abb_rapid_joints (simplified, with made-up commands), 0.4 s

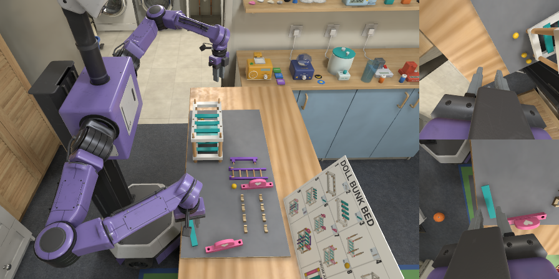R joints 136 100 41 128 -61 -112 -32, 364 -386 76, -1 0 -100, 98 18 -1, 32. L joints 133 63 52 106 -39 -105 27, 480 320 190, 0 -1 -100, -66 -75 0, 30. Torso joints 702. Base. Camera 434 -801 926, 0 69 -72, 100 -1 -1
T_ROB_R: MoveAbsJ [135.8,100.0,40.9,128.3,-61.3,-112.0,-32.3], v10, fine, tool0;
T_ROB_R: g_MoveTo 31.8;
T_ROB_L: MoveAbsJ [133.4,63.2,51.7,106.0,-38.9,-104.8,27.4], v10, fine, tool0;
T_ROB_L: g_MoveTo 29.7;
Set_torso [702.2];
Set_base [0.0,0.0,0.0];

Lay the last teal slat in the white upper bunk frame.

T_ROB_R: MoveAbsJ [134.8,100.1,37.1,127.9,-67.4,-106.1,-37.8], v80, fine, tool0;
